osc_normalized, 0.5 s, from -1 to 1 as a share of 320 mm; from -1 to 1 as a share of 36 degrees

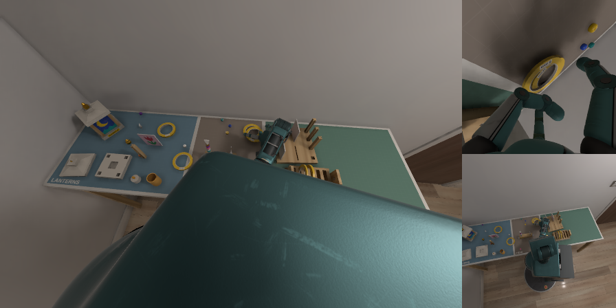R 59 -578 32, 49 -52 -70, 47 -52 71, 104, tips 0 29 103, 66 38 152, -66 38 153. Base. Head -72 61. Camera 50 -62 740, 15 -46 -88, -95 -31 0

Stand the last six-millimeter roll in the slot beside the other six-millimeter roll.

[-0.001, 0.006, -0.094, 0.105, 0.104, 0.003, -0.41, 0.000, -0.004, -0.007, 0.000, 0.000, 0.000, 0.000, 0.000, 0.000, 0.000, 0.000, 0.000, 0.000, 0.000]
